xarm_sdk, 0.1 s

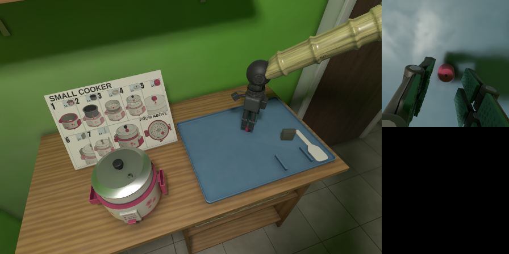R 690 -320 890, 0 0 -100, 51 -86 0, 39. Base. Camera 267 184 1531, 61 -32 -73, -52 -85 -6
arm.set_servo_cartesian([689.5, -320.0, 889.9, -179.8, -0.1, 30.5])
arm.set_gripper_position(297)
base.move(0.0, 0.0, 0.0)

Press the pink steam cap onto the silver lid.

arm.set_servo_cartesian([690.2, -321.4, 873.5, -179.8, -0.1, 30.5])
base.move(0.1, 0.0, 0.0)
